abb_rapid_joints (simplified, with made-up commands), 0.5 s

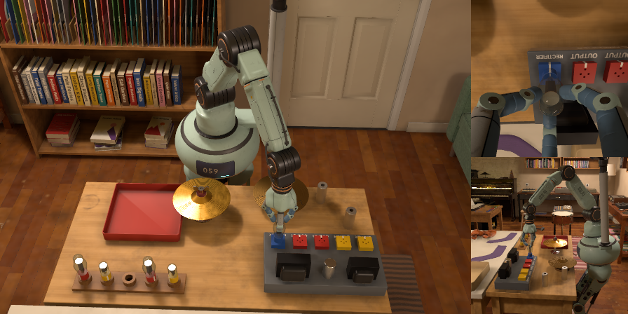R joints -26 26 104 -4 43 -29, 431 220 165, 1 1 -100, 53 85 1, 26, tips 0 -19 145, 20 11 146, -18 11 146. Torso joints 295. Base. Camera 1436 106 1348, -74 -2 -67, -2 100 0
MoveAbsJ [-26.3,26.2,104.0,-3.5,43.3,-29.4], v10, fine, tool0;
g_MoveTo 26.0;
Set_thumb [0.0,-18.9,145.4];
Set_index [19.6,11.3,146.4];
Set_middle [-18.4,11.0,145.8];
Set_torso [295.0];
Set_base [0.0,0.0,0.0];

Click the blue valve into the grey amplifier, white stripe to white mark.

MoveAbsJ [-26.4,24.9,103.7,-3.5,45.0,-29.2], v30, fine, tool0;
g_MoveTo 58.4;
Set_thumb [0.0,-36.3,146.1];
Set_index [32.8,19.2,146.2];
Set_middle [-32.1,19.0,146.5];
